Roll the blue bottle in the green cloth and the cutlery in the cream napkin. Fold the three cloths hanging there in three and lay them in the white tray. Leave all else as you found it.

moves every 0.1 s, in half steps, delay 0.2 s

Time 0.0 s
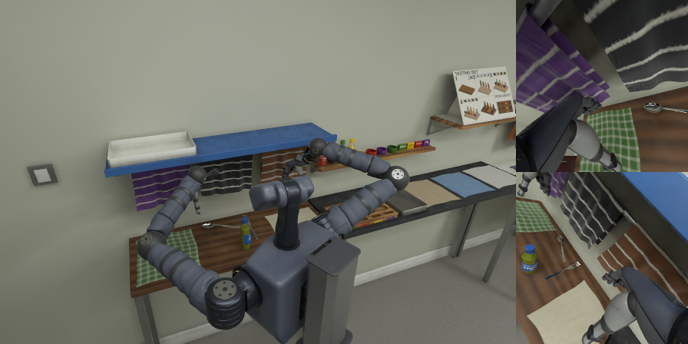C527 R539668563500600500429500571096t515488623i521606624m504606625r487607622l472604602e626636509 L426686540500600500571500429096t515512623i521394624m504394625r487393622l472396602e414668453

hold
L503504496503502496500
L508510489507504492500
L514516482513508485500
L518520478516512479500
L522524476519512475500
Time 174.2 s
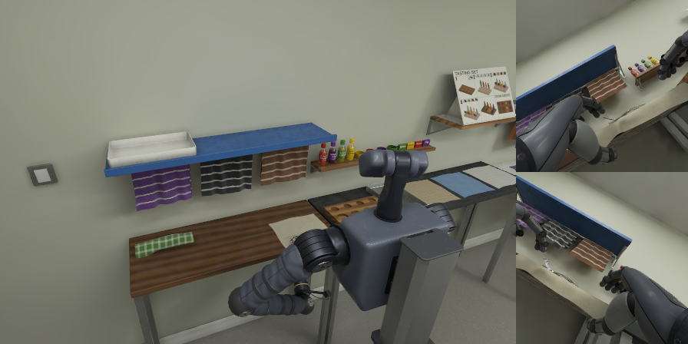C527 R587741541443521579488402517065t515507625i521587626m504587626r488588622l473590609e679712525 L543741524488520597503598480067t515494625i524412625m506412625r490459566l479461560e487716440

R498500501
R494500510 L495502509
R489500519 L490502521501498502500
R486502525501500502500 L488500526
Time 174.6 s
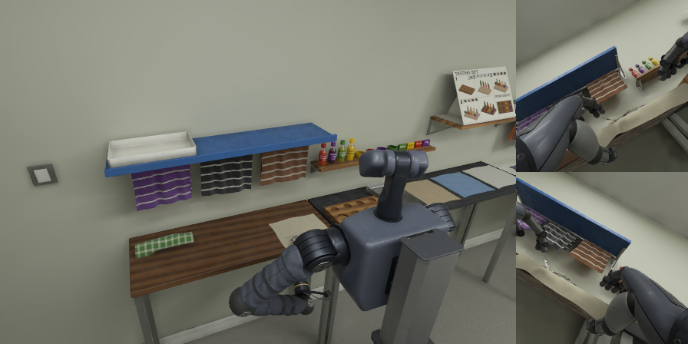C527 R586742541443520580488402516066t515507625i521587626m504587625r488588622l473588609e679712525 L543741524488520597503598481066t515494625i524413626m506412625r490459566l479461560e487717441

R486502525 L489500523503500501500
R486502522 L491502522
R487502520501500502500t500501500i500497500m500497500r500497500l500499500 L492502520t500497500i500503500m500503500
Rt500502500i500499500m500499500 L496498511t500494500i500502500m500504500l500500499
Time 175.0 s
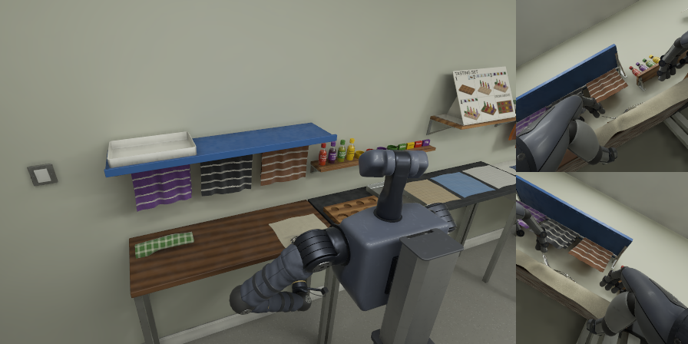C527 R583742546443519580489402515066t515507625i521587626m504587625r488588622l473588609e677712526 L541741530487518598502598482066t515494625i524413626m506412625r490459566l479461560e488717443

R498498501t501511500i500495500m500497500r500495500l500497499 Lt500498500m500503500l501500500
R502496495t500502500m500496500l499501499 L501496497l501500500
R502496495t500502500i500496500m500495500r500495500 L502496495t500492499i500505499m500505499r500500499l500500499
R502496495t499501500i500496500m500495500l500497499 L502498495t500498500i500502500m500504500r500501500l499500500
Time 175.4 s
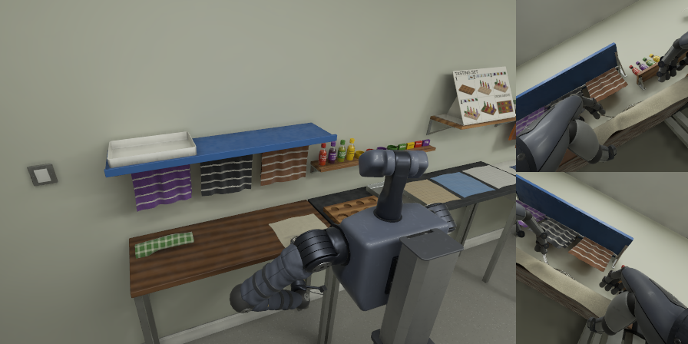C527 R582742548443518580490402515057t516512625i521584626m504585626r488584622l473584610e675712526 L540741532487518598502598482060t515490625i524415626m506416625r490459566l479461559e488717444

Rt500506499m500499500r500496500l500495500e498496505 L503498496t500496500i500505500m500505500
R503498496t500500499i500497500m500497500r500497500l500498500 L503496496t500497500i500505500m500504500r500500501l500500501
R501496497t500504500i500495500m499495500r500495500l500495500 L500496496m500505500
R502496495t500504500i500495500r500495500 L500498496t500496500i500505500m500505500
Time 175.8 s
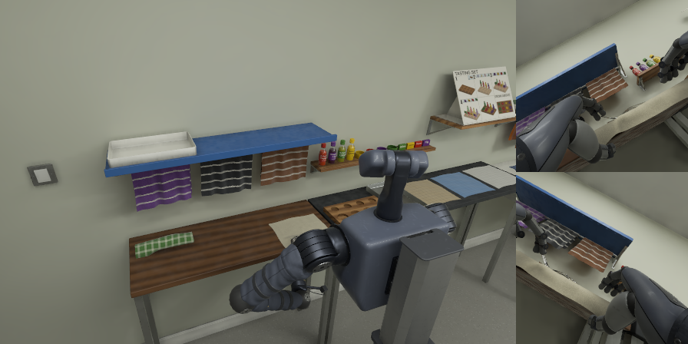C527 R582741547443518580490402515051t515514625i521580626m505580626r488580622l473582609e675712527 L540741531487518598502598482053t515487624i524418625m506420625r490460566l478461559e487717443

Rt500504500i500494500m500494500r500495500 L502498495t500496500i500505500m500505500
R503496496t500504500i500495500m500494500r500496500l500495500 L503498496t500496500i500505500m500505500e498498505
R503496496t500504500i500494500m500494500r500495500l500495500 L501498497t500496500i500505500m500505500
R501496497t500504500m500495500r500496500l500495500 L501496497t500496500i500505500m500504500
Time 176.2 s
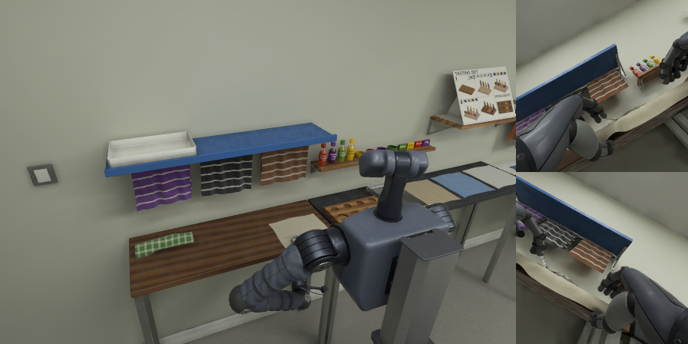C527 R583740547443518580490402515041t515518625i521574626m504575626r488574622l473577609e676712527 L540740530487518598502598482042t515482624i524425625m506426625r490460566l478461560e487716443

R500496496t500505500i500494500m500494500r500495500l500495500 L502496495t500496500i500505500m500505500
R500496496t500505500i500496500m500496500r500496500l500495500 L502496495t500496500i500505500m500504500
R503498496t500505500i500495500m500495500r500495500l500495500 Lt500496500i500505500m500505500
R503498496t500505500r500496500l500496500 L501498497t500495500i500505500m500504500
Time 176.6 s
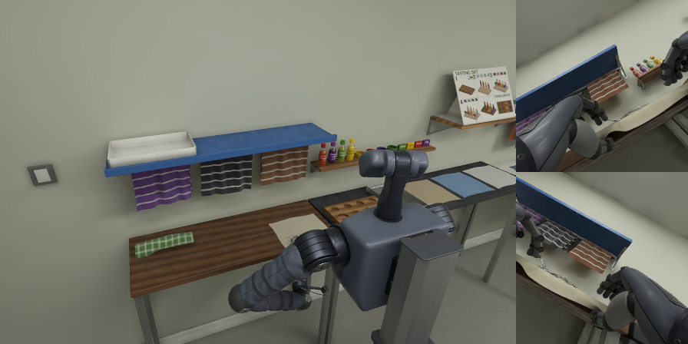C527 R583739546443518580490402515028t515523625i521567626m504567626r488568622l473570609e676711527 L541739529487518598502598482030t515477624i524432625m506433625r490460566l478461560e487716443

R500496496t500505500i500495500m500495500r500495500l500495500 L503496496t500495500i500505500m500505500
R500496496t500505500r500496500l500496500 L502496495t499495500i500505500m500504500
R503496496t499505500i500494500m500495500r500495500l500495500 Lt499495500i500505500m500505500
R503496496t499505500r500496500l500496500 L501498497t500495500i500504500m500504500
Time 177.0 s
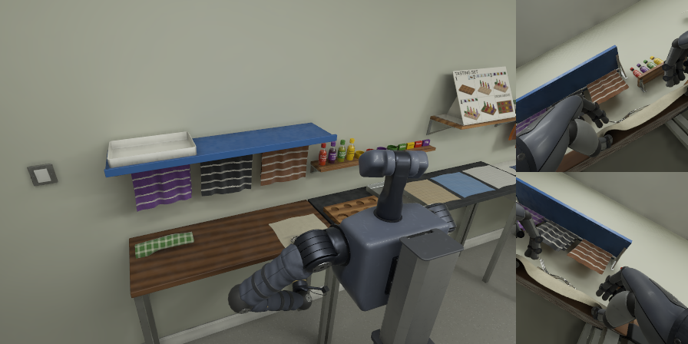C527 R583739545443518580490402515017t516529625i521562626m504562626r488562622l472564609e677711527 L541739528487518598502598482019t516471624i524438625m506438625r490460566l478461560e486716443

R501496497t500505500i500493500m500494500r500495500l500495500 L503496496t500495500i500505500m500505500
R501498497t500506500i500493500m500494500r500495500l500495500 L503496496t500495500i500505500m500505500
R502498495t500506499i500493499m500494499r500495500l500495500 L503498496t500495500i500505500m500505500
R501498497t500506499i500492498m500494499r500495500l500495500 L501498497t500495500i500506500m500505500
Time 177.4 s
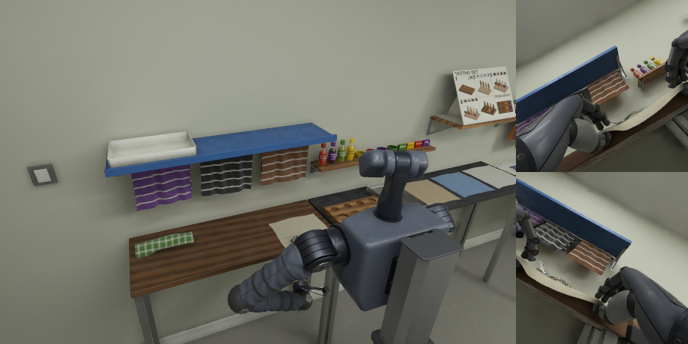C527 R584738544443518580490402515006t515535625i521555626m504556626r488557622l472559609e677711527 L542738527487518598502598482007t515465625i524443626m506444625r490460566l478461560e486716442

Rt500505500m500494500r500495500l500495500 Lt500495500i500506500m500505500
Rr500494500l500494500 Lt500495500i500506499m500505500
Rt500507500m500496500 Lt500494500m500505500
Rt502513496i499493498m501496498 Lt500492499i499504499m500504499
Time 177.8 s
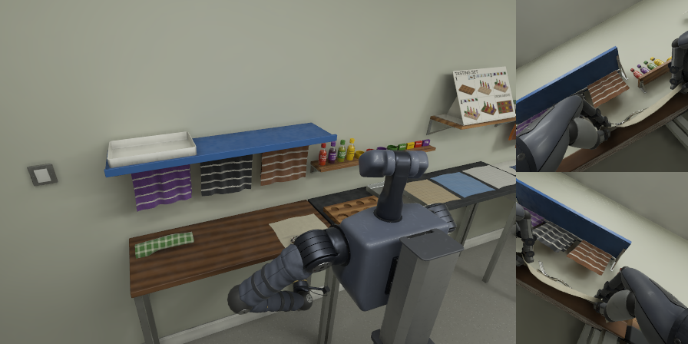C527 R584738544443518580490402515000t514538625i521550626m504549626r488551622l472552609e678711527 L542738527487518598502598482000t515461625i524449626m506449626r490460566l478461560e486716442

Rt503525490i498487494m501493496l501499500 Lt501491497i498505498m499505497
Rt505535483i497481491m501489494 Lt502479492i496510496m498511494r500500497l501500498
Rt505534483i498480491m501489494 Lt504468485i494516493m498516490
Lt505465483i494518492m499517490r500500497l501500497
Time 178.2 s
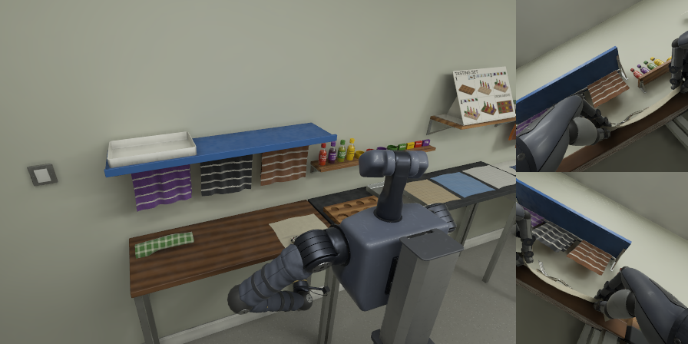C527 R584738544443518580490402515000t514540625i520550625m504549626r488547622l472549609e678711527 L542738527487518598502598482000t515461626i525450626m506451626r490460566l478461560e486716442

Lt505466483r500500497l501500497
Lr500500497
Lr500500497l500500498
Lr500500497l500500498
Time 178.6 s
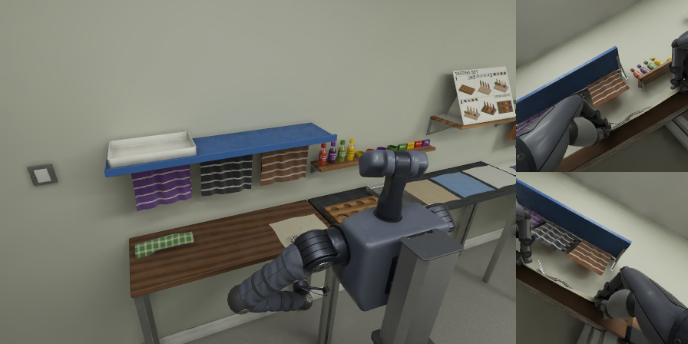C527 R584738544443518580490402515000t514543625i521550625m504548626r488547622l473549609e678711527 L542738527487518598502598482000t514459625i523452625m506452626r490460563l479461557e486716442

Ll500500498
Lr500499497l500499498
Ll500499498
R501492502496500496500 L499494503496500500500
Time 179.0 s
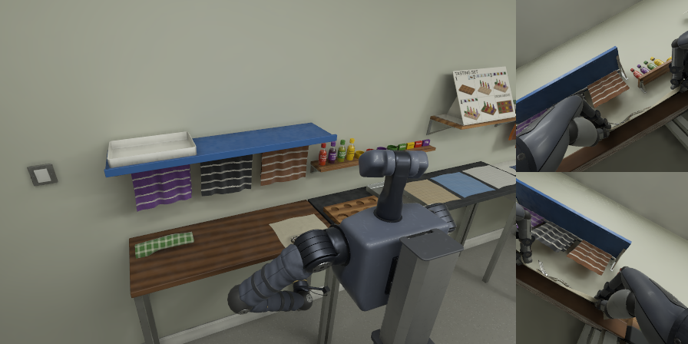C527 R584738544443518580490402515000t514542625i521550625m504548626r488547622l473549609e677711527 L542738527487518598502598482000t514459625i523451625m506452626r491460559l479461554e486716442

R500484504490500494500 L497486504488500499500r499499499l500499499
R497476508486498489500 L496476506482502495500r499499499l500499499
R495472509480496487500 L495472509478504495500
R496470511478496486500 L495470512475504494500r500499499l500499499
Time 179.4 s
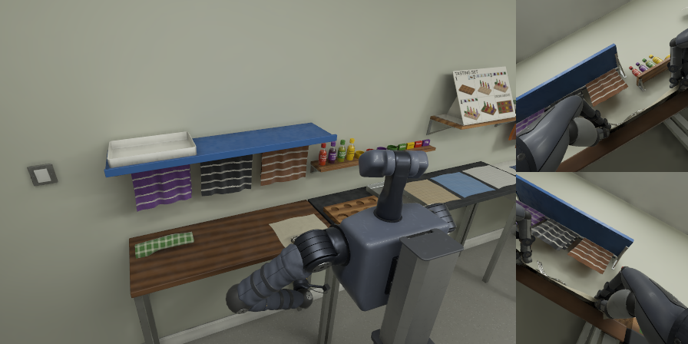C527 R584736544443524579486403520000t514543624i521550626m504548626r488547622l473549609e679710527 L541736528487524596503597476000t514459625i523451625m506452626r490459557l479459552e485714442

R496472511479498484500e520464517 L495472512473504495500
R495474513480498486500e516462519 L495474513473504495500i495517492r500498499
R494478514478496486500 L494476514475504494500
R495482516478496486500 L494478514475502494500
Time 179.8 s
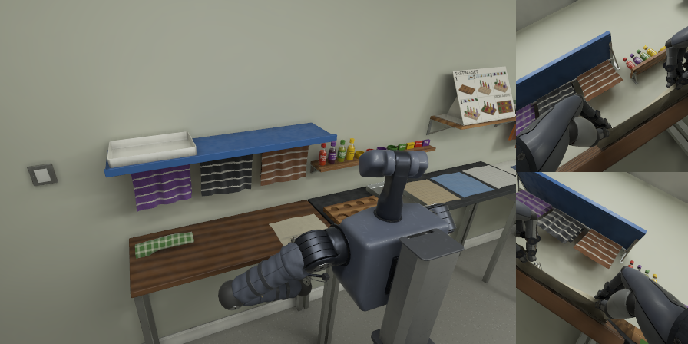C527 R583730547445543572475410535000t514543624i521550626m504548626r488547622l473549609e684702530 L540730530491542590506591458000t513458625i523451625m506452626r490458556l478458551e479708440

R495482516478496486500 L494482514475502494500
R495482516478498486500 L493482517475504494500
R493484517478498486500 L491482518474504493500e481468516
R492486520478496486500 L491482518474502493500e481468520
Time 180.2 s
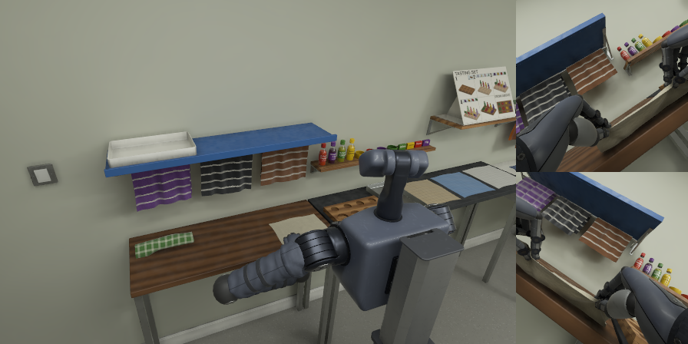C527 R582727549448557563467418547000t514543624i521550626m504548626r488547622l473549609e688695533 L539727533495557582508582443000t514458625i524451625m506452626r490457556l478458551e475702440

R493488521476496487500 L492484520474502493500e484468521
R493490521476498487500 L493488521474504493500
R493490521476498487500 L492490520474504493500
R492492520478498486500 L490492521474502493500
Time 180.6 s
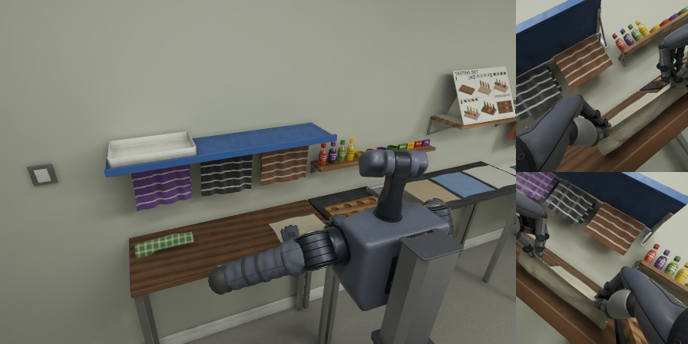C527 R580725554454574549457433561000t514543624i521550626m504549626r488547622l473549609e689688537 L538724537501574568510567427000t514458625i524451625m506452626r490457556l478458551e471696444

R492496520478498486500e493458521 L492496520474502493500
R493500521476496487500 L490498521474502493500
R493500521476498487500 L490498521474504493500
R493500521476498487500 L492498520474504493500
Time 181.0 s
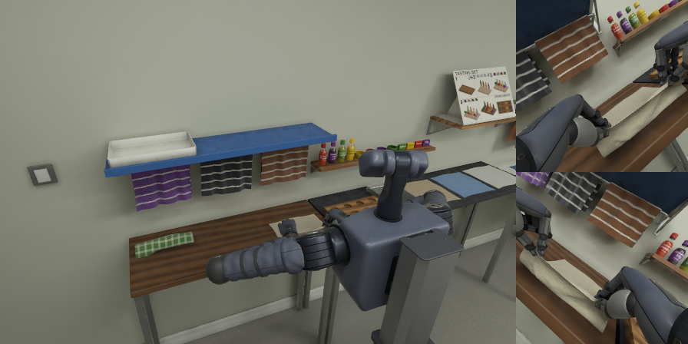C527 R578724557461585534450449570000t514543624i521551626m504549626r488547622l473549609e688680541 L536723541506585552512551415000t514458625i524451625m506452626r490457556l478458551e469689449

R492500520476498487500 L490498521474502493500i494517492
R491502522476498487500 L491500522474502493500
R491504522476498487500 L491500522474502493500
R493504521476498487500e478462515 L493502521474502493500
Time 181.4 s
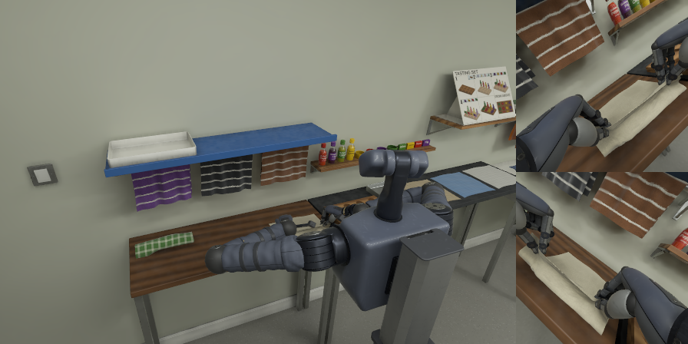C527 R577724561468593517445467577000t514544624i521551626m504549627r488547622l473549609e685672544 L534723545512593534512533406000t514458625i524451625m506451627r490457556l478458551e468683455

R493504521476498487500e478460515 L492502520474502493500
R493506521478498486500e476466514 L492504520474502493500
R492510520478498486500e471470514 L490506521474502493500e507478532
R492512520476498487500 L490510521474502493500e507476532
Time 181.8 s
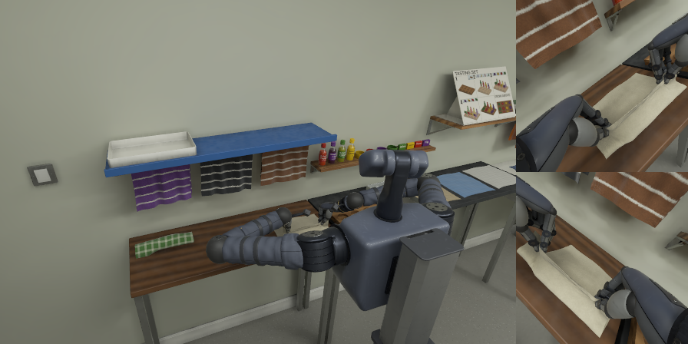C527 R575725566477597499442487580000t514544624i521551626m504549627r488547622l473549609e681664548 L533724549517597515512513402000t514458625i525452625m506451627r490457556l478458551e468678461

R493514521476500487500 L490514521474502493500e509482531
R493516521476500487500 L492518520474500493500e514494533
R492516520478498486500 L492518520475500494500
R495514516481498489500 L495514516480500496500
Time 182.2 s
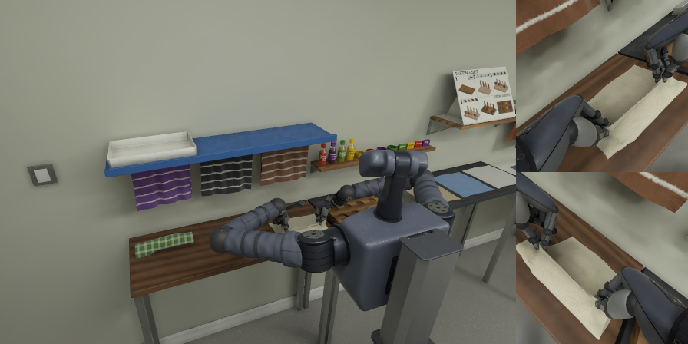C527 R574728570487597481441507580000t514544624i521551626m504549627r488547622l473549609e674659551 L531726553523597496510493401000t514457625i525452625m506451627r490457556l478458551e470674468

R496510511488500493500 L496508511487502497500
R499506503 L497504504495500498500
hold
R502500499500500500500 L501500497500500500500
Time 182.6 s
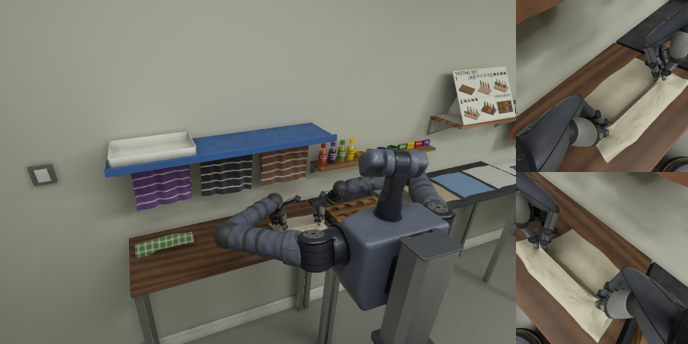C527 R573731572493595470441521578000t514544624i521551626m504549627r488547622l473549609e667658552 L530729556526595483510480403000t514457625i525452625m506451627r490457556l478458551e473673474

hold
hold
hold
hold
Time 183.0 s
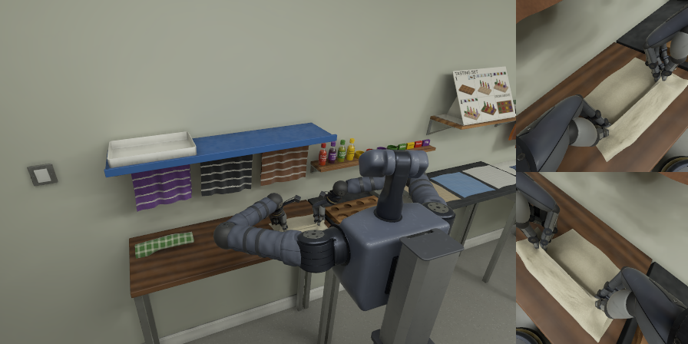C527 R573731572493595470441521578000t514544624i521551626m504549627r488547622l473549609e667658552 L531729556526595483510480403000t514457625i525452625m506451627r490457556l478458551e473674474

hold
R500498500t504528486i497480491m501490494 L498498501t505469485i494515493m498516490
R499498503t503520491i499488495m500494495r500502500l500502500 L497498504t504478491i495510496m499510493r500501502l501501502
Rt501501498i499500498m500504498r500506499l499508500 Lt502497497i499495500m500497497r500501505l500501504
Rt500497500i498502499r500506500l500506500 Lt502502500i500496500m500496499r500503509l501502508
R501498502t500487501i498512500m500512500r500511500l500512500 L498500501t502511500i500492499m500489499
